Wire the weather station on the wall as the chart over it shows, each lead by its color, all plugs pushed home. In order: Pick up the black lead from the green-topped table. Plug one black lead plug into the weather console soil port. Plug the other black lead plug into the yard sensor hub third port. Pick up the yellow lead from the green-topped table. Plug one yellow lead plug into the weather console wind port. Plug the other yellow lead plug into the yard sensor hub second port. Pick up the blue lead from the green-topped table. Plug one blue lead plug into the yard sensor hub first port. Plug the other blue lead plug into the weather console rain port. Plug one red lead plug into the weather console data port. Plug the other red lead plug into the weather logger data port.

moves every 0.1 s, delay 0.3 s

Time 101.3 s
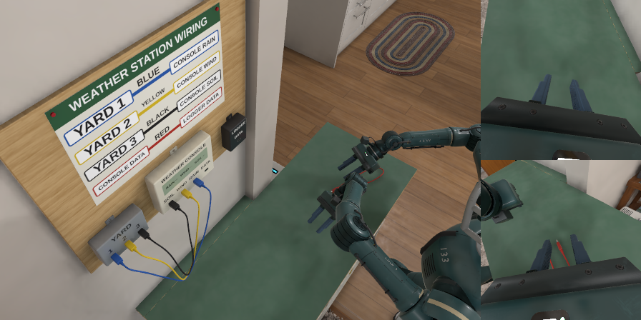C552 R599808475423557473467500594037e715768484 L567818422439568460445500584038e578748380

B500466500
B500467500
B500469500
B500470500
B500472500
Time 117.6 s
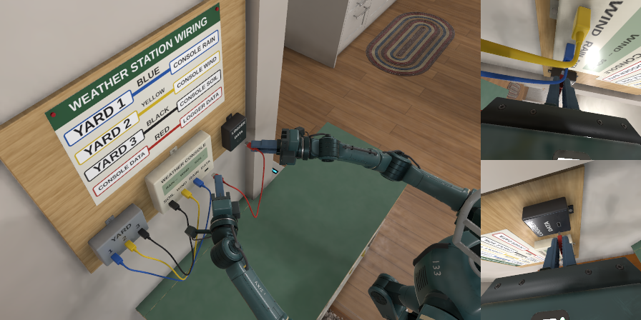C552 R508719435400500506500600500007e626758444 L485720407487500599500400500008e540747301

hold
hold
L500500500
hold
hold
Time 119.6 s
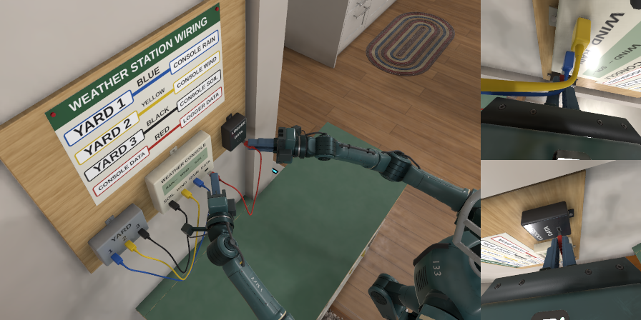C552 R507719435400500506500600500007e625758443 L483720408487500599500400500008e540747303

hold
hold
hold
R497500502 L497500501
R495499504 L495500503
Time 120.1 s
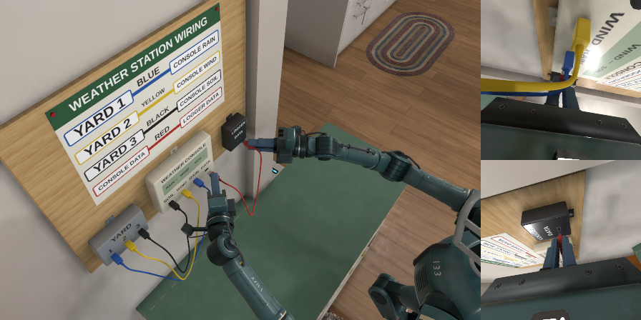C552 R507719435400500506500600500007e625758443 L483720408487500599500400500008e540747303

R495499504 L496500503
R497500502 L498500503
R497500500 L499499503
R496500501 L499500504
R497500502 L498500504
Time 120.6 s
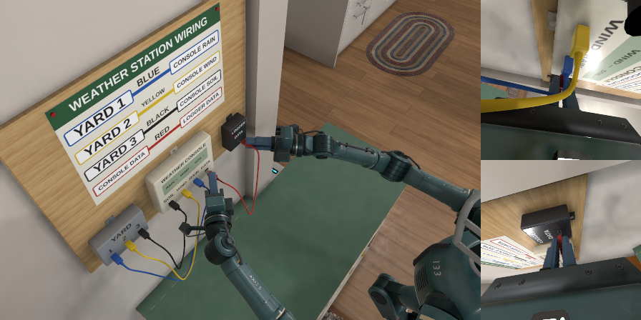C552 R505719437400500506500600500007e625756442 L482720408486500599500400500008e540747305

R498501503 L497501504
R497501506 L494502504
R496502508 L492504505
R496502508
L492504506
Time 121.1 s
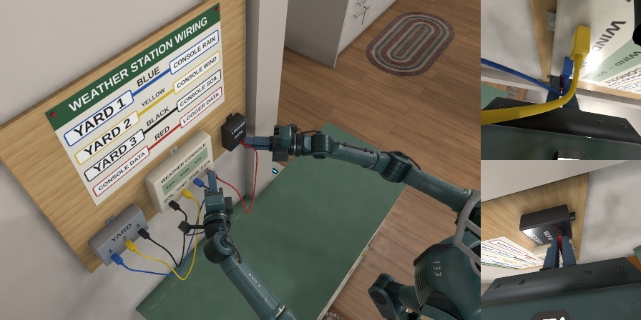C552 R504719437400500506500600500007e624756441 L482720409487500599500400500008e540747307

hold
hold
hold
hold
L497502503
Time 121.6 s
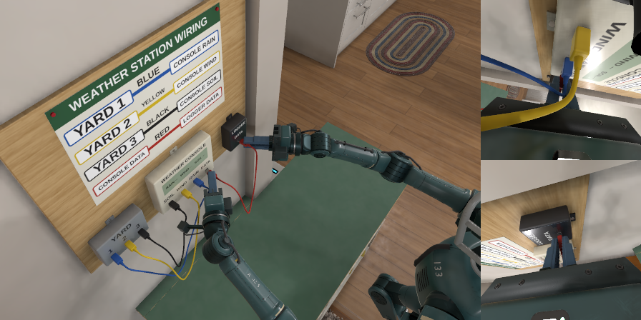C552 R504719437400500505500600500007e624755441 L481720409488499599500400499008e540747308

L501500500
R497502507500502500500 L502500499
R498502507 L502499499
hold
L498501502
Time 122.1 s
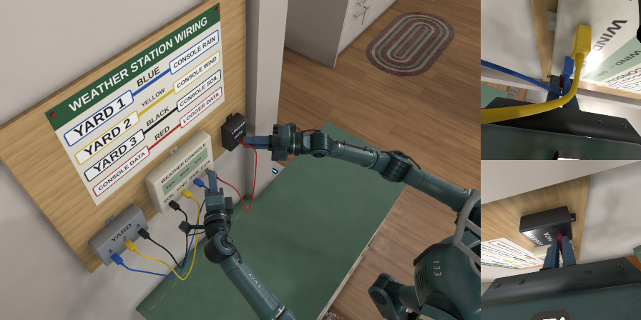C552 R503719438400499505499600500007e624755441 L482720409487500599500400500008e540747306

L497501502
L497501503
L497501503
L496502503
L494503504
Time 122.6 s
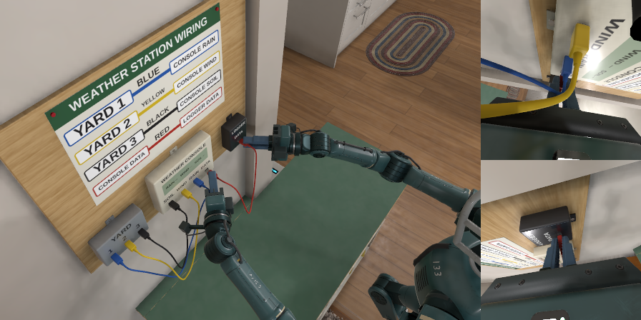C552 R503719438400499505499600500007e624755441 L482720409487500599500400500008e540747306

L492504505
L491505506
hold
hold
hold
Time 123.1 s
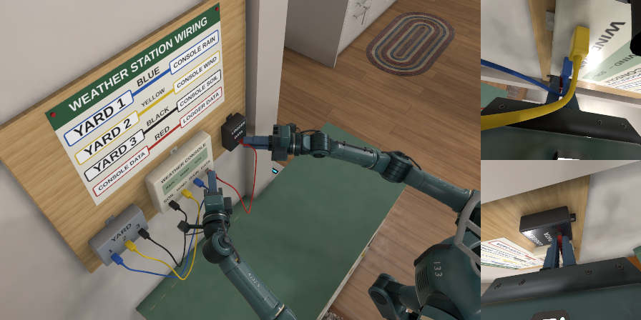C552 R503719438400500506500600500007e624755440 L482720409488499599500400499008e540747308

L499502501
L506501496
L507500496
L503499498
hold
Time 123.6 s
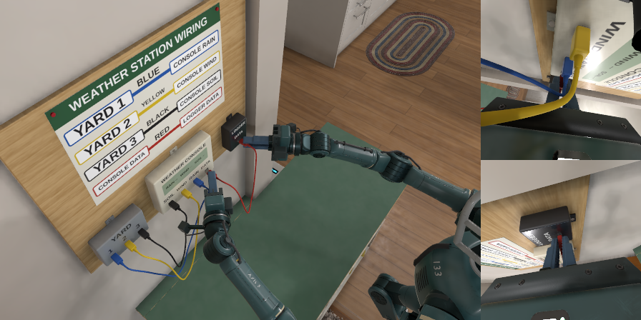C552 R503719438400499505499600500007e624755441 L482720409487500599500400500008e540747307

hold
hold
hold
hold
hold
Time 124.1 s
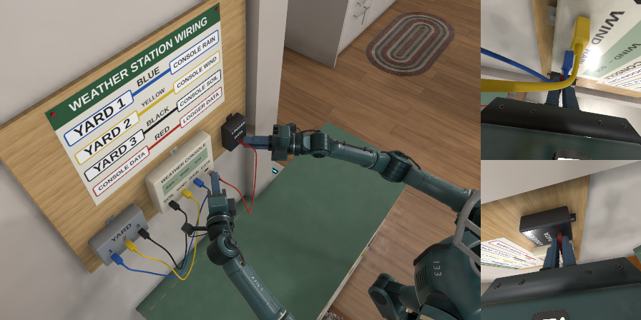C552 R503719438400499505499600500007e624755441 L483720408487500599500400500008e540747303

hold
hold
hold
L498502503
L496502504
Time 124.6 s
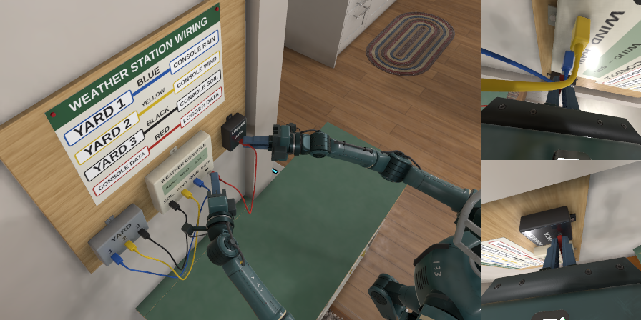C552 R503719438400499505499600500007e624755441 L483720408487500599500400500008e540747303

L496501504
L497500503
L497500503
L497500503
L497501503
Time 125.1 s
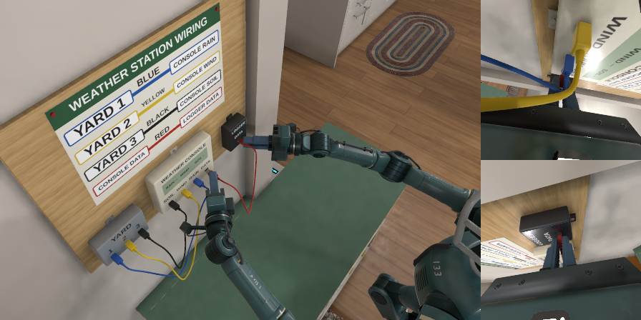C552 R503719438400499505499600500007e624755441 L482720409487500599500400500008e540747305

L496503503
L494504504
L492505505
hold
hold
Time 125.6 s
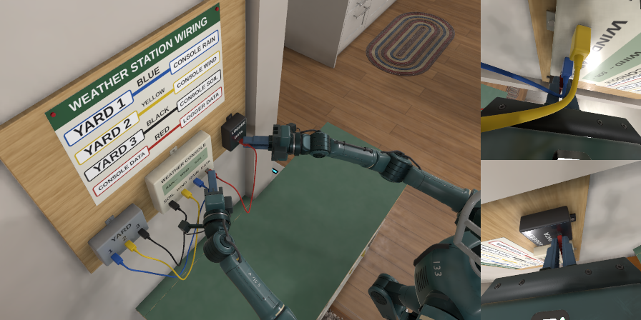C552 R503719438400499505499600500007e624755441 L481720410487499599500400499008e540747307

hold
hold
R497502506 L493505504
R495501507 L492504505
R494502508 L490505507
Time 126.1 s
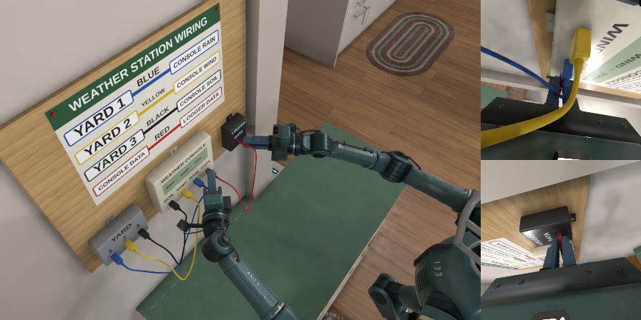C552 R503719438400500505500600500007e624755441 L481720410488499599500400499008e540747309

R493502510 L489506508
R493502510
R494502509 L492506505
hold
hold
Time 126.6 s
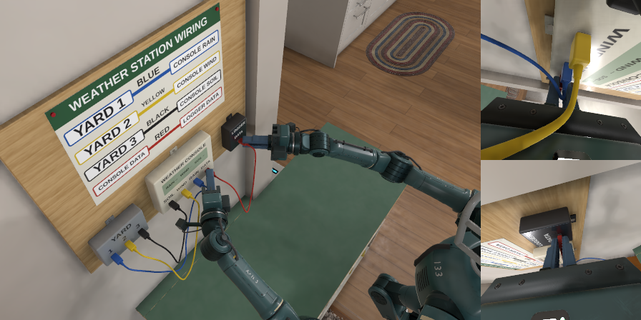C552 R502719438400500505500600500007e623754440 L480720411488499599500400499008e540747311

hold
R498501503 L496503502
R500500499 L500502499
R501500499 L501502499
R501500499
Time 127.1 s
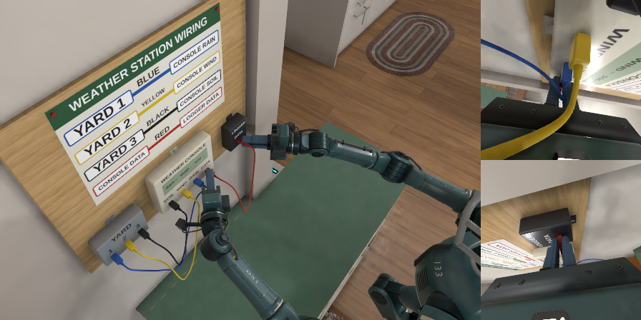C552 R502719438400500506500600500007e623754440 L480720411488499599500400499008e540747311

hold
hold
hold
hold
hold
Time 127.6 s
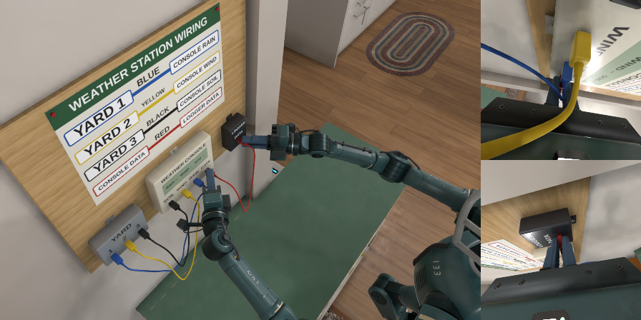C552 R502719438400500507500600500007e623755440 L480720411486499599500400499008e540747309

hold
hold
hold
hold
hold
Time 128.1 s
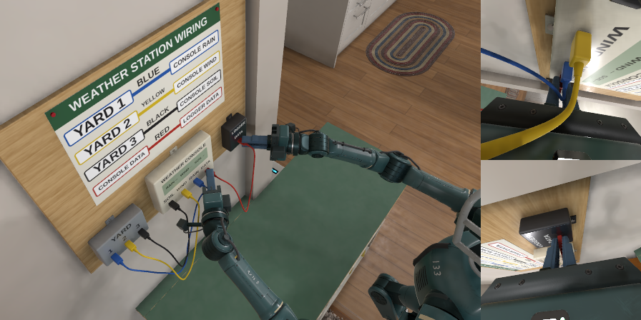C552 R502719438400499507499600500007e623755440 L480720411486499599500400499008e540747309

hold
R501500499500500500511 L501501499499500500511
hold
R501500499
hold
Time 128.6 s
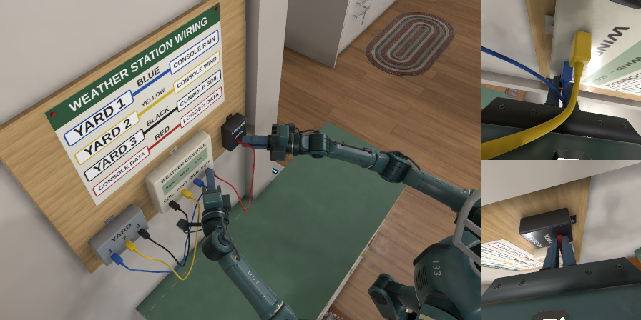C552 R502719438400499507499600500008e623755440 L480720411486499599500400499008e540747309

R501500500 L500501499
R505500500 L500500494
R512500500 L500500487
R524500500 L502500477
R534500496500499500519 L508500468500500500519
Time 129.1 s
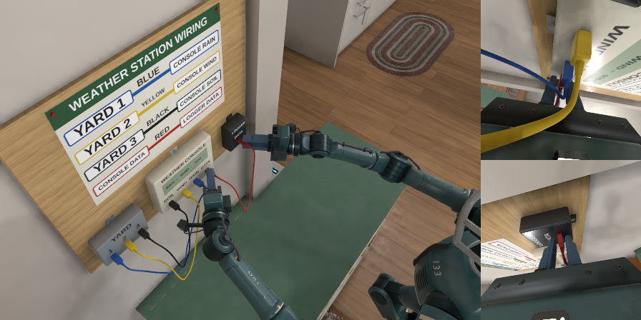C552 R503719438400499507499600500018e623755440 L480720410486500599500400500019e540747308

R541500485 L520500461
R545499474500500500500 L532499460
R546499470 L537499460
R542500473 L534500465
R524500484 L520501480
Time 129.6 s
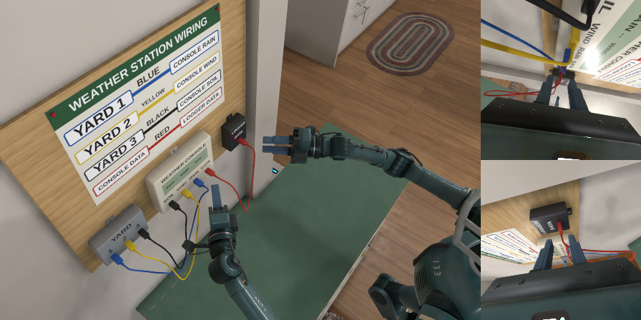C552 R520719434400499506500600500034e631762450 L486720394486500599500400500034e541749292

R507500495 L506501494
hold
hold
hold
hold
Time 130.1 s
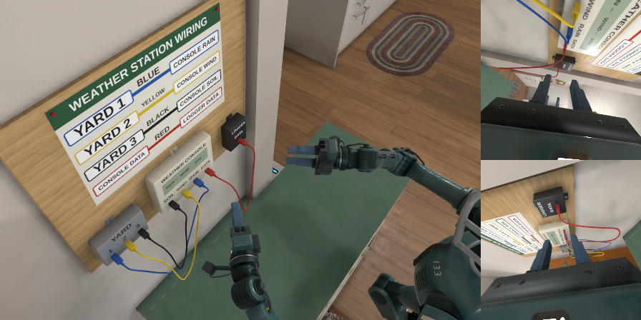C552 R534719425400500507500600500037e636767455 L498720382486500599500400500038e548752274

L500499500
hold
L500499499
hold
hold
hold
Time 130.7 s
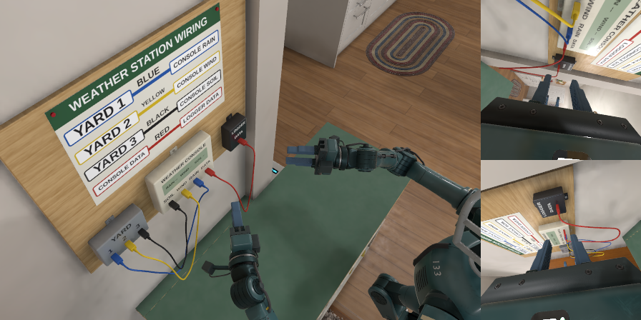C552 R534719425400500507500600500037e636767455 L498720382486500599500400500038e548752274

hold
hold
hold
hold
hold
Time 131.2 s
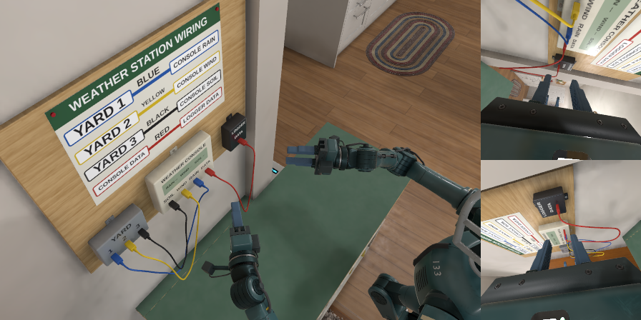C552 R534719425400500507500600500037e636767455 L498720382486500599500400500038e548752274

hold
hold
hold
hold
hold
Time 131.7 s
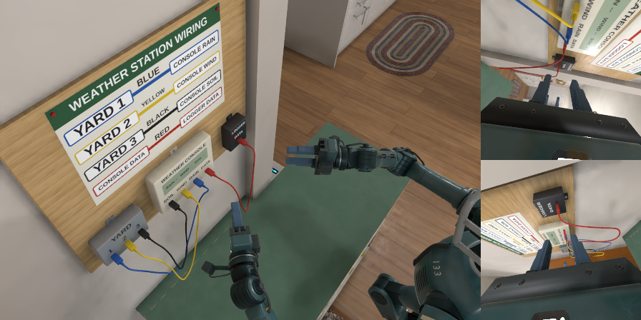C552 R534719425400500507500600500037e636767455 L498720382486500599500400500038e548752274

done
